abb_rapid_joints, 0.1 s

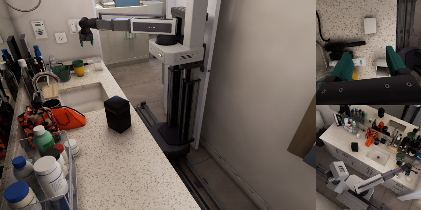R joints 35 108 101 -17 -77 52, 554 -414 196, 2 -37 -93, -100 -9 1, 68. Torso joints 806. Base. Camera 737 1309 698, -36 -75 -56, -90 43 0
MoveAbsJ [34.7,107.6,100.7,-17.3,-76.7,52.2], vmax, fine, tool0;
g_MoveTo 68.0;
Set_torso [805.5];
Set_base [0.0,0.0,0.0];

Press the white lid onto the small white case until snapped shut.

MoveAbsJ [38.5,124.5,117.8,-17.7,-76.0,52.1], vmax, fine, tool0;
Set_base [0.0,0.1,0.0];
